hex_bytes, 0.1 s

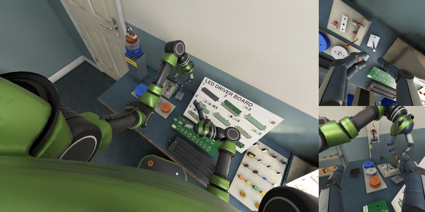R 139 627 294, -62 0 78, 78 0 62, 126, tips 0 -75 146, 12 74 147, -12 74 147. L 141 652 509, 0 100 0, 98 0 -21, 23, tips 0 21 146, 12 -19 147, -12 -19 147. Camera 848, 0 89 46, 100 0 0

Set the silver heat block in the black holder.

8047FD80180080080000080080080080080080080080080080080984D8017FE83ACF8800800800800800800800800800
